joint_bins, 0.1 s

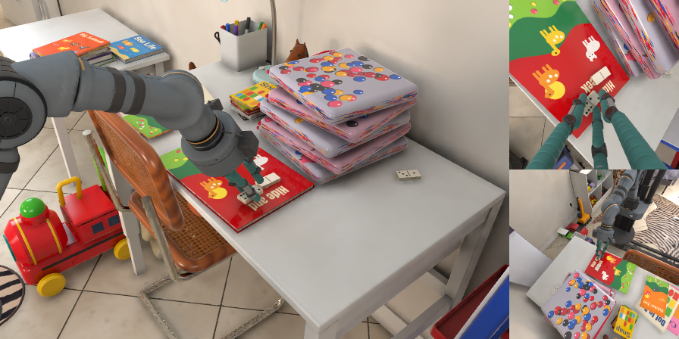R joints -28 29 23 92 -1 41 62, 719 90 51, 50 9 -86, 85 15 51, 29. Torso joints 464. Base. Camera 306 -511 653, 46 65 -61, 82 -57 0

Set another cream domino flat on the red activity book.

125 129 129 130 127 124 132 0 128 128 128 128
